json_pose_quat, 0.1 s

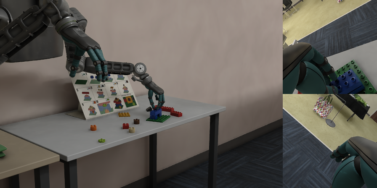R 563 -298 1137, 0 0 -100, 100 0 0, 96, tips 15 -12 123, 21 106 124, 4 106 125, -13 107 122. L 255 658 809, 0 0 -100, -99 -13 0, 10, tips 15 -34 124, 24 -59 125, 6 -59 125, -10 -40 66. Base. Camera 1265 -1163 1308, -51 84 -20, 86 52 0
{"right": {"position": [0.563, -0.298, 1.137], "rotation": [0.000, 0.707, 0.707, 0.000], "gripper": 0.096, "thumb": [0.015, -0.012, 0.123], "index": [0.021, 0.106, 0.124], "middle": [0.004, 0.106, 0.125], "ring": [-0.013, 0.107, 0.122]}, "left": {"position": [0.255, 0.658, 0.809], "rotation": [0.001, 0.750, -0.661, -0.002], "gripper": 0.010, "thumb": [0.015, -0.034, 0.124], "index": [0.024, -0.059, 0.125], "middle": [0.006, -0.059, 0.125], "ring": [-0.010, -0.040, 0.066]}, "base": [0.000, 0.000, 0.000]}

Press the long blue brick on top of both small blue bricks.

{"left": {"position": [0.255, 0.658, 0.808], "gripper": 0.000, "thumb": [0.017, -0.046, 0.121], "index": [0.023, -0.053, 0.123], "middle": [0.006, -0.053, 0.123]}}
